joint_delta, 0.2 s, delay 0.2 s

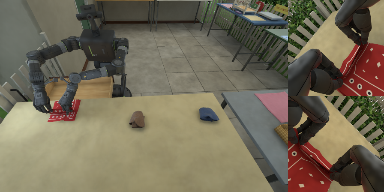R joints 101 39 -86 76 73 -51 22, 712 -194 178, 12 5 -99, 93 33 13, 0, tips 14 40 125, 22 50 126, 4 52 126, -13 47 122, -28 49 109. L joints 98 4 -79 61 55 -61 39, 699 -77 180, 12 -5 -99, -91 39 -13, 0, tips 15 -35 125, 21 -48 125, 4 -48 126, -12 -47 121, -28 -90 109. Torso joints 153. Base. Camera 1242 434 902, -69 -1 -72, -3 100 2

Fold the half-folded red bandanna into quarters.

R472464501432500534467500t501510497i499494498m500498499r500501500l500500500 L485478482427510553466500t501491498i500504498m500504498r500500500l500500500 B500500500
